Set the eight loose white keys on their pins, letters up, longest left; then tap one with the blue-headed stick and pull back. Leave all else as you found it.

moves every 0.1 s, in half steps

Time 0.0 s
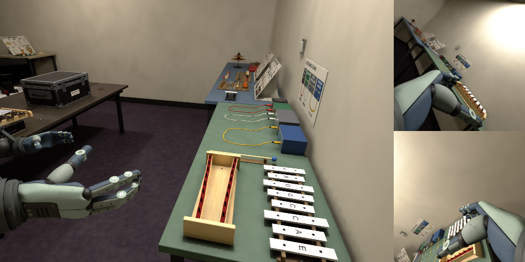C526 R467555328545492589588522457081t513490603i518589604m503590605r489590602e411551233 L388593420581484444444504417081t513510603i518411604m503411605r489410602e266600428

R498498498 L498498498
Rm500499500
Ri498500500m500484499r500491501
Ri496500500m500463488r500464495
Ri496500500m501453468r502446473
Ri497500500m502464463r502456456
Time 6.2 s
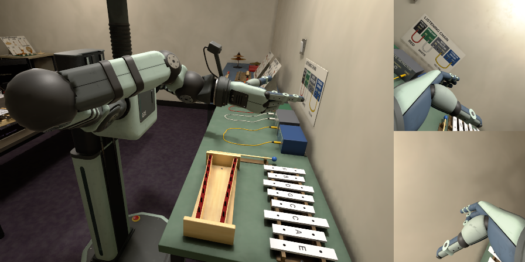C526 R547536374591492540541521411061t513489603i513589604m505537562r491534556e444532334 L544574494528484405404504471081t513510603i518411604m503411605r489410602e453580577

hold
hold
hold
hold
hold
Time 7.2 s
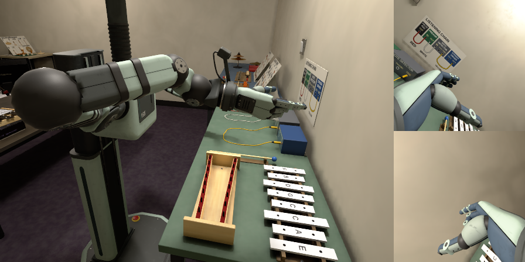C526 R552543377588508548546516413052t513496604i513583605m505537562r491534556e446531335 L544574496530484406405504469081t513510603i518411604m503411605r489410602e452581577

R548572531462472533500t500510500i500489500 L499498516498494500500
R548578531456466531500t500511500i500489500 L499498516498494500500
R542578529454462527500t500511500i500489500 L499496516500494500500
R536574526453460523500t500511500i500490500 L499494518500494500500
R530568522453458519500t500505500i500495500 L497494518500494502500
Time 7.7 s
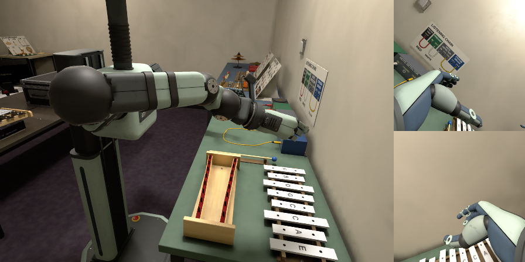C526 R563565385562550560571497430028t513512604i513566605m505537562r491534556e457531338 L544573500535484408407503464081t513510603i518411604m503411605r489410602e448581576

R527564518453456513500t500503500i500495500 L497494516500494500500
R521560513453454509500t500502500 L497494516500494500500
R517556509452454505500t500503500 L497492516500496500500
R514550505454452501500t500501500e529512510 L497492516500496500500
R512546503456452497500t500508499i500491499m500500499r500500499 L497492516500494500500
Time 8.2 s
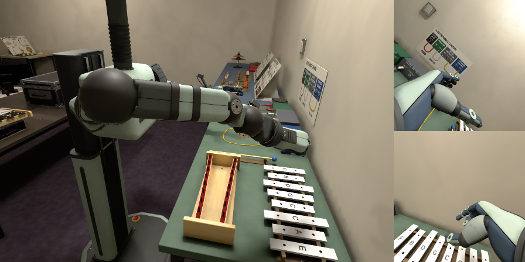C526 R568582388534579552594478472023t513515604i513563605m505537562r491534556e466532342 L544572505540484410409503460081t513510603i518411604m503411605r489410602e444581576

R508540501456452495500t500501500i500499500m500499500 L497492514500494500500
R506538498455450493500t500504500i500497500m500499500 L497492514500494500500
R504536496457450491500t500498500i500504500m500500501 L497492516500494500500
R502532494459450489500t500499500 L497494516500494500500
R500528494459450487500r500500501 L497496516
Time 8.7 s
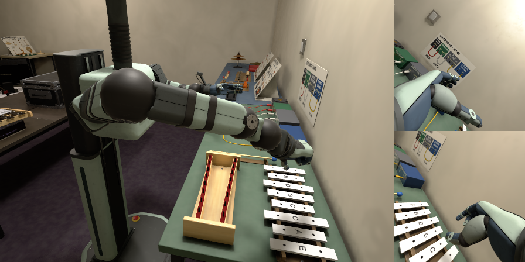C526 R570592386522593529591470527020t513517604i513562605m505536563r491534555e472532346 L544570509544484412411502455081t513510603i518411604m503411605r489410602e440582575

R499528492459450487500 L497496518500496498500
R497526492461450487500 L497498518500494498500
R497524492461448485500 L497500516500494500500
R497522492463448484500 L495504514500494500500
R495520492463448484500 L495506514502494500500
